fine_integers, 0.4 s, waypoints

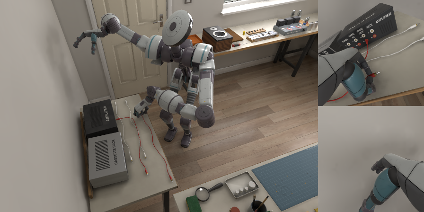R 493 -535 554, 75 -12 -65, 0 -98 19, 119, tips 21 -14 152, 30 130 154, 6 130 155. L 477 -160 22, -2 -2 -100, -81 59 1, 0, tips 24 -45 131, 27 -70 134, 9 -54 89. Base. Camera 1464 499 1277, -64 -32 -70, -42 91 -4
49306,-53524,55374,27030,1237,12226,11900,2128,-1355,15192,2995,12957,15361,573,13025,15452,47680,-15955,2199,14128,-27764,64,0,2421,-4535,13140,2731,-6955,13442,894,-5394,8888,0,0,0

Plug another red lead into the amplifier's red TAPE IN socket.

49342,-53561,55342,27037,1238,12222,11900,2124,-1353,15192,2996,12954,15362,572,13023,15453,51879,-17338,5319,16790,-24716,-961,0,2732,-6432,12138,3156,-4842,12113,896,-5422,8225,16,-14,-4
